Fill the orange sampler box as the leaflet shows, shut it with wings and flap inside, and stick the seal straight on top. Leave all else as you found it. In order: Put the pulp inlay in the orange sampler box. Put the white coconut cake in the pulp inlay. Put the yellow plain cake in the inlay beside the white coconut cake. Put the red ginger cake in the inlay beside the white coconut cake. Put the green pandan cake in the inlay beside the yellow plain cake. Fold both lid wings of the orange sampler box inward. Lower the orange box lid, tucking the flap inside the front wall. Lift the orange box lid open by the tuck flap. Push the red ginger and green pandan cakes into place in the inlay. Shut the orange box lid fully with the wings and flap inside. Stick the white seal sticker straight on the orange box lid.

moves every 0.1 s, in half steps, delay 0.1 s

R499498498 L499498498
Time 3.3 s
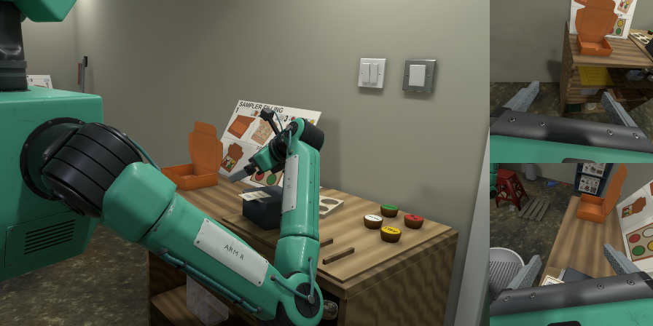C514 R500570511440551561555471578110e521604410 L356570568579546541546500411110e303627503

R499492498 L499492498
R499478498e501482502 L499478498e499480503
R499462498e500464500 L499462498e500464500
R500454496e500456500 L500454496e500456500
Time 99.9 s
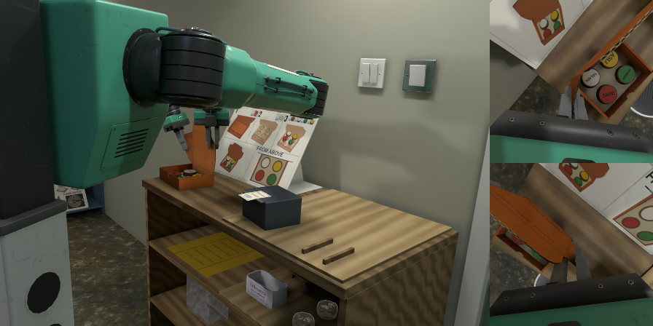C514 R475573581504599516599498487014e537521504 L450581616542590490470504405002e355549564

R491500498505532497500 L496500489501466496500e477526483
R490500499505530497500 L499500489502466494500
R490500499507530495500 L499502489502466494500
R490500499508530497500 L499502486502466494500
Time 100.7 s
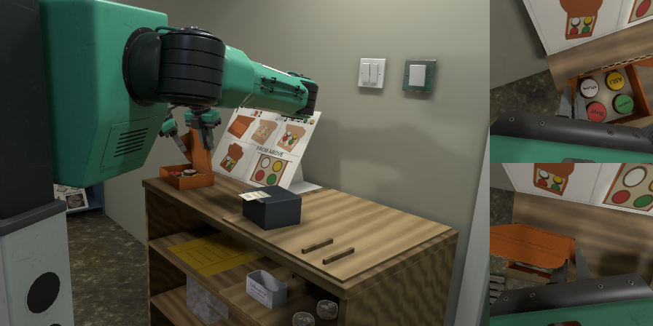C514 R472573581518596520584496446014e532522508 L449581612550585515519507402002e344558557

R491502498511530496500 L502504486503468490500
R491502498512530495500 L502504486502468489500
R493502499512530495500e482500511 L502504486502468489500
R493502499512526495500 L503504487502468489500
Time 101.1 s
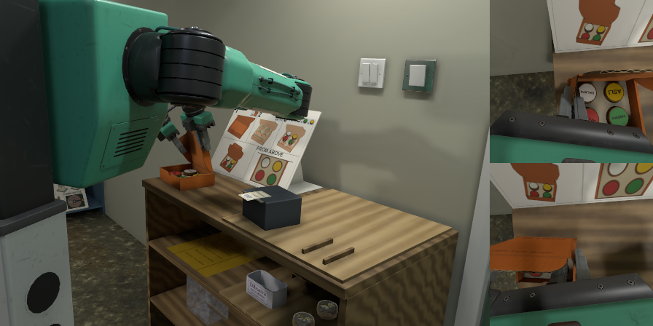C514 R470574581526594523569498428014e528523510 L449582610552580530544505410002e341564553

R491504498512522495500 L503506487503470487500
R490506494513512490500 L500506487505474485500
R488506490516504485500 L498510487507480482500
R485510487518500479500 L496514489514490478500
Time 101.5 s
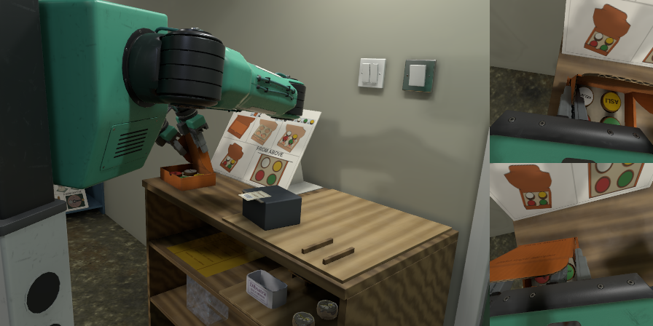C514 R468575580536589528559502419014e525523512 L448583608553573543563500422002e339570547

R483514486521500476500e473490516 L493516489521498476500
R482518484522500474500e469472521 L493518489524500475500
R485518484523500473500e461466524 L495520490525500477500
R486520485522500471500e452472525 L495520490525500477500
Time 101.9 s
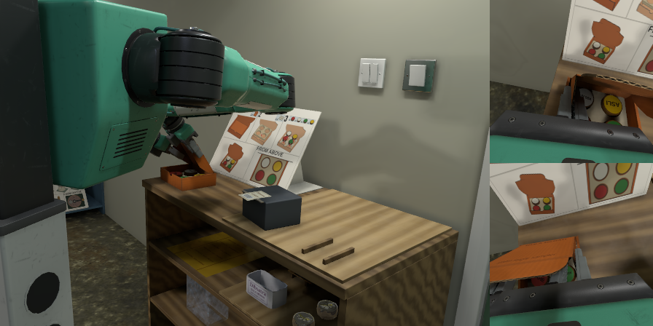C514 R464579577553573543560503420014e517519517 L447586606566551555565498424003e330580533

R486520485521500473500e444476526 L495520490524500478496
R489518488517500480500e453482521 L498518493518500482500e500536448
R494512492512500486500e466490513 L500514494513500488500e510532458
R497506495506500492500e481496507 L503508497508500497508e511520475
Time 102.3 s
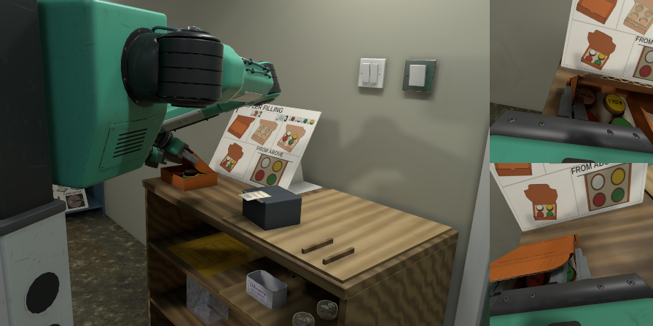C514 R461583575564557551560504420014e507514521 L445589605573531560564496424001e327587522

Le511506493
hold
L501504498
hold
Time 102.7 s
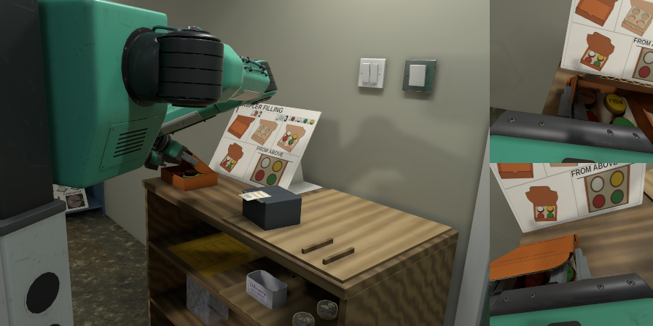C514 R461584575565556552560504420014e506514521 L445589605574530561564497423002e328588521

hold
hold
R503498497e503492500
R502496491e499484502
R490484481e490468505
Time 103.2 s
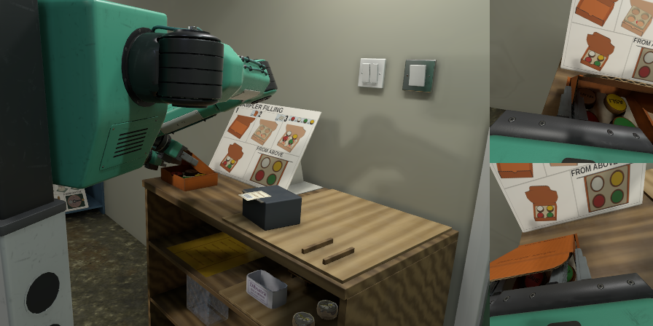C514 R461584575565556552560504420014e506514522 L445589605574530561564497423002e328588521

R478472468500498500506e479456509
R489462454e495448503 Le505508504
R509458447497496500500e505436497 L501504498
R516468456489488498500e521440491
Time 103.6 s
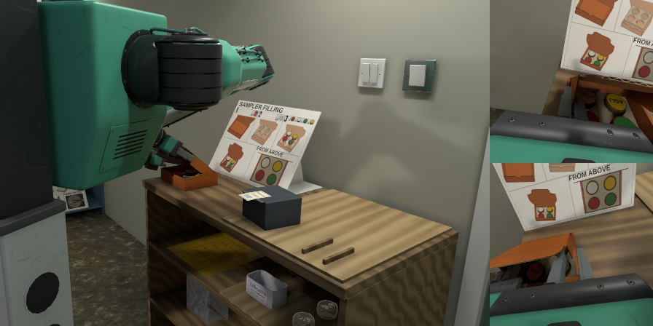C514 R459577567564556553561504421020e504505523 L445589605574530561564497423002e328588521

R515478468481480494500e522458490
R508484478477474493500e523466488
R503482484477474493500
R502482489477474493500
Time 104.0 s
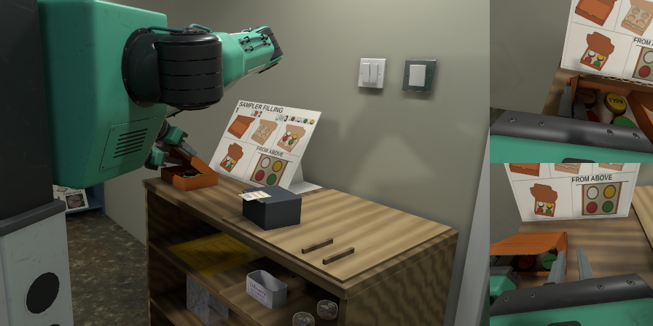C514 R461573561558561554573491433020e508494520 L445589605574530561564498423002e328588521

R499482492477474493500
R498482496477474493500
R498482499477474493500
R497480503477474493500e520484488
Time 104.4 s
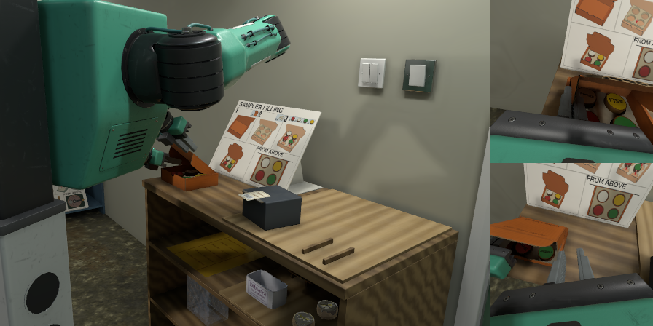C514 R460569560549569553585474454020e513485517 L445589605574530561564498423002e328588521

R496480507477472493500e523488488
R494482513478472495500
R493482518478474495500
R493482520478474495500
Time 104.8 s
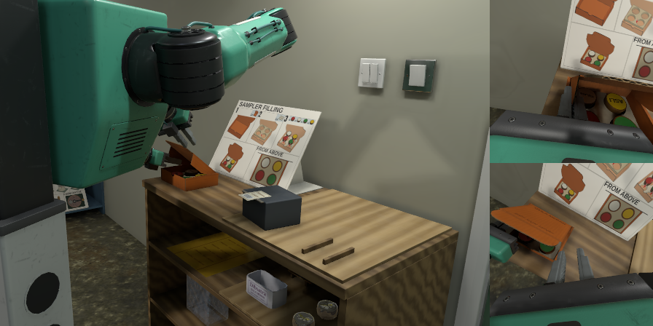C514 R459565563542576550591464478020e516482515 L445589605574530561564498423002e328588521

R492484522478474495500
R492484525477474493500
R491486526477472493500
R489492528478472495500
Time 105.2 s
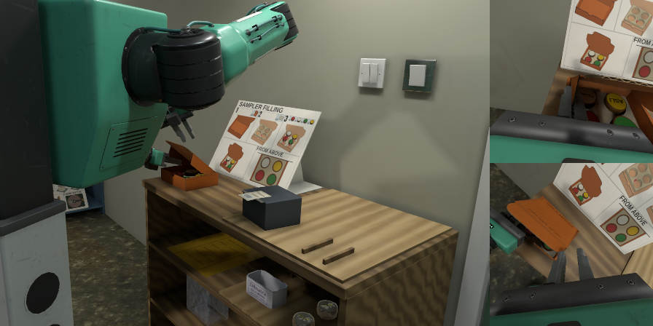C514 R457562569536582544591458504020e516479514 L445589605574530561564498423002e328588521

R491494529478474495500
R492496530477474493500
R492500530477472493500
R494502529478472495500
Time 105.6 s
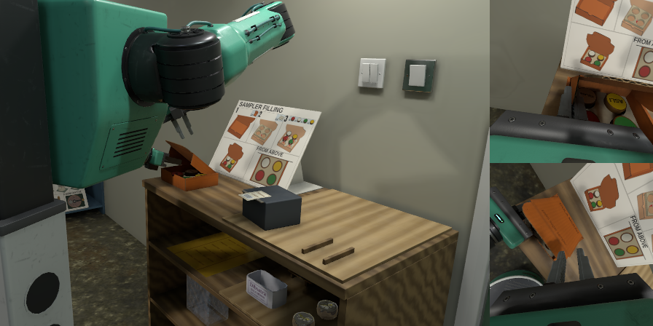C514 R455561576532588536585457529020e514480515 L445589605574530561564498423002e328588521

R494504529478474495500
R495506527478474495500
R496506526481476494500
R497504519485482495500
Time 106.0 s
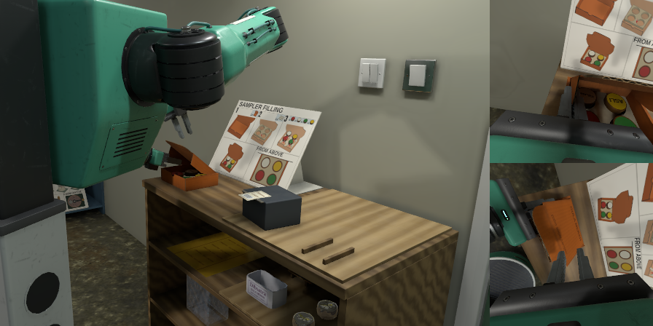C514 R453563583529592527576461552020e510483518 L445589605574530561564498423002e328588521

R498502511489486498500
R500500506
hold
hold
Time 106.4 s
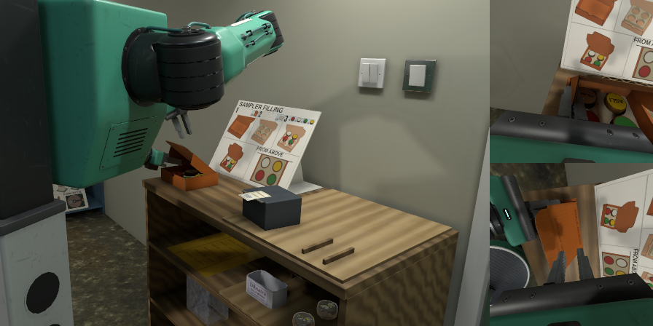C514 R453563585529593524572463559020e509484519 L445589605574530561564498423002e328588521

R491514489503500497500
R482528482505500494500
R480530480
R485526484501502498500
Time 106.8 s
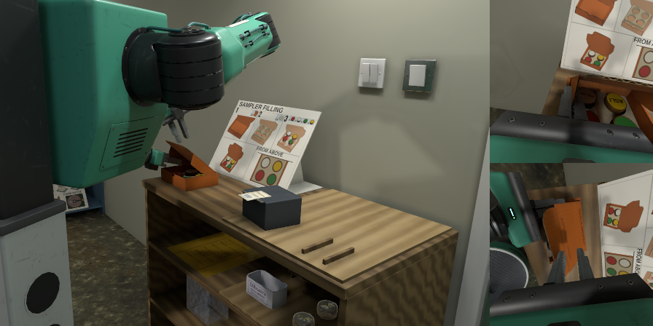C514 R450568583531592526571460558020e506485520 L445589605574530561564498423002e328588521

R491526489
R494528492
R504530498
R512528505e497514503
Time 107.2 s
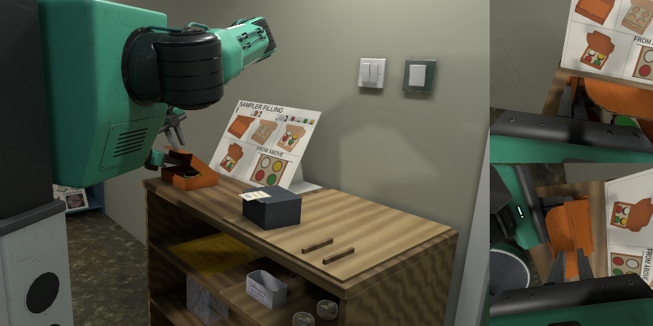C514 R448574581532591525571459557020e504489521 L445590605574530561564498423002e328588521

R519526511
R520522514
R524526515
R527528518
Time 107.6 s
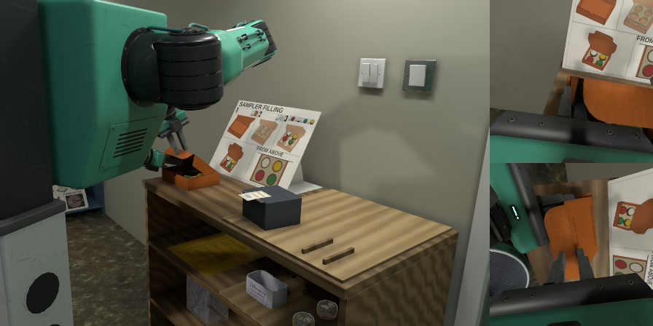C514 R450577583531592525571460558020e504490521 L446590606572529563565500424002e329589520

R518520513501500498500 L501494493497502500508
L501494493498502499514
L500494494
L495496496e497498500
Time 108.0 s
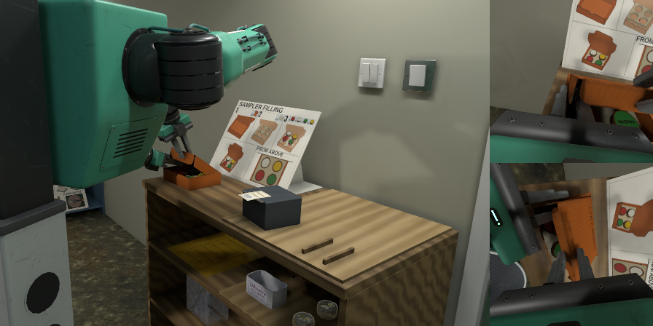C514 R453580585532591525571459558021e505492521 L445590605572531562565499424016e329589520

L482494484e492506482
L465490470e480512462
L450486460e470514448
L438484465e463508448
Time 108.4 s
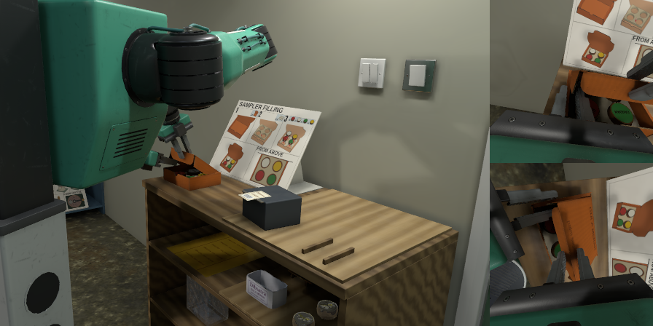C514 R453580585532591526571459558021e505492521 L440589601573531561565498424016e326590515

L431482501e451484484
L430480542e440456527
L431478562e438442547
L435480560e443440546
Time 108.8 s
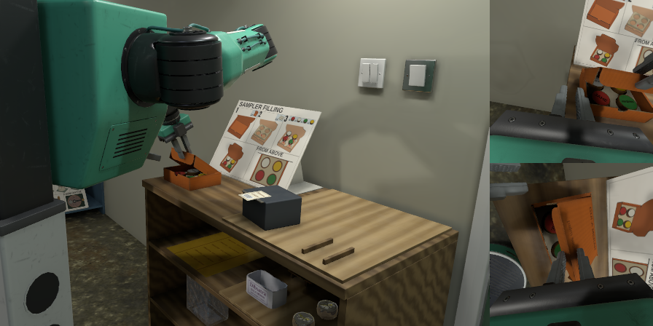C514 R453580585532591525571459558021e505492521 L423585606573531561565498424016e312584514

L450482546e457452535
L464486533e472466526
R498504496505500494500 L483492514e487482515
R495510493510500488500 Le498494506
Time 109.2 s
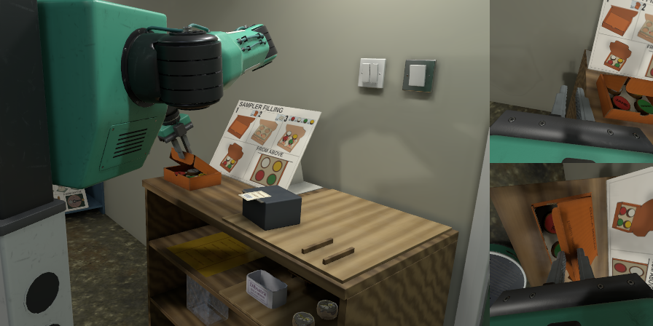C514 R453581585532591526571459557021e505492521 L414582614573531561565498424016e305576519

R492518491516500482500 L500498497
R491520489518500479500
R491522489520500477500
R492524491520500477500e456528512
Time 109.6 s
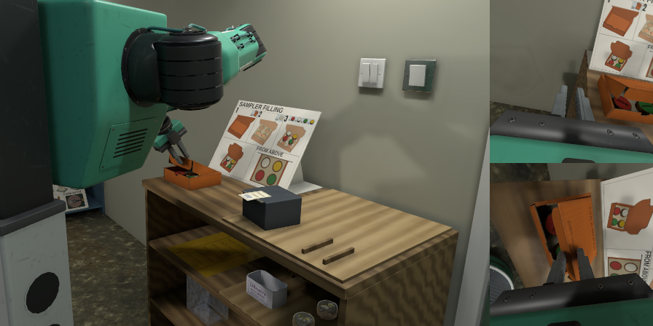C514 R451585584545582536563442552021e498492523 L414582614573531561565498424016e305576519

R494526492520500477500e464550511
R495524493518500479500e475556508
R495518493505500494500e500552503
R497510495494500510500 L501498498
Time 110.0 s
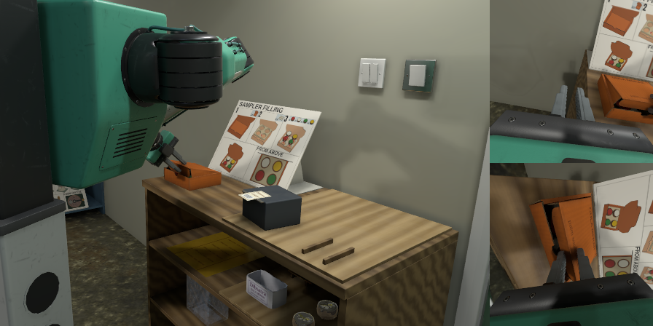C514 R450591582557568546553427544021e490501525 L414582614573531561565498424016e305576519

R501504496485500521500
R501500496479500524500
R500500497479500524500
R500500497479500527500
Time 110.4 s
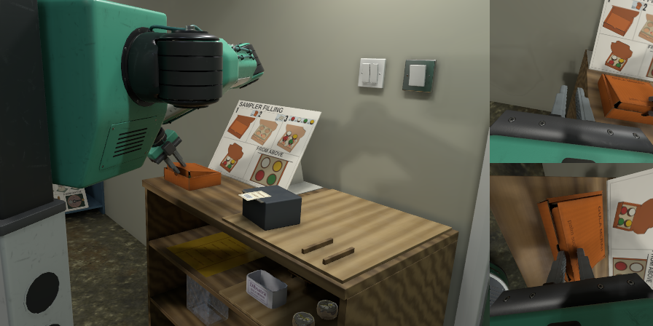C514 R449591582546581537563441552021e497504524 L414582614573531561565498424016e305575519

R497502495481500526500
R494504492483502523510
R489506488486500517500
R488504487491500511518
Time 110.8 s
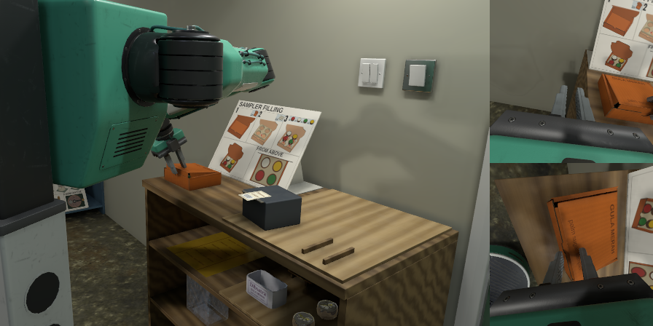C514 R448592581530592524572461558031e504506522 L414582614573531561565498424016e305575519

R492502491
R498500496
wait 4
L503498497
L504498498
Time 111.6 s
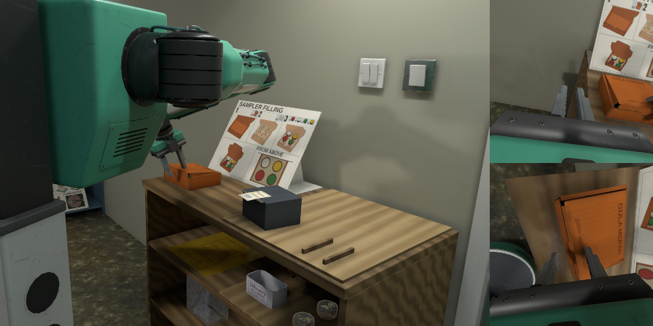C514 R446593580528594522573465559046e505508522 L414582614573531561565498424016e305575519

hold
hold
hold
R503502497499498502500
R503504497
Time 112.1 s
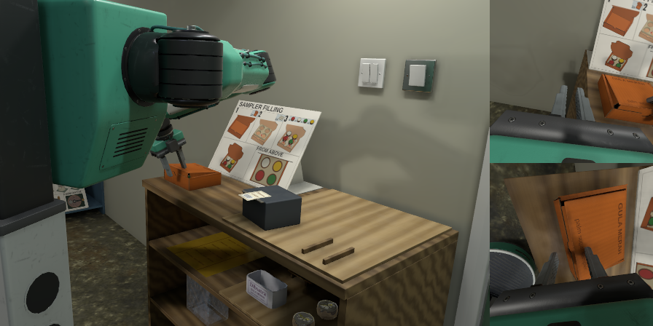C514 R446593580527594522573465559046e505508522 L415582614573531561565498424016e305576519

R504508498
R504512498
R506518500
R506524500
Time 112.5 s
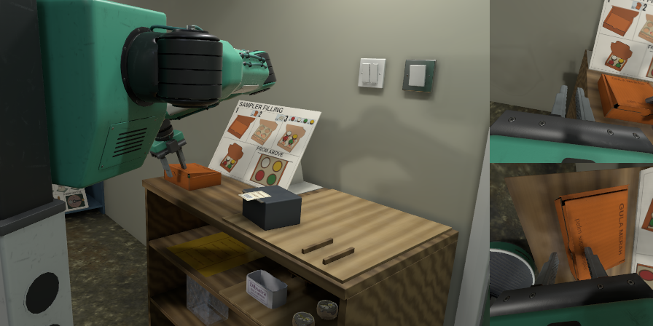C514 R446594580527594522572465560046e506508522 L414582614573531561565498424016e305575519

R506528500
R506532500
hold
R507532501
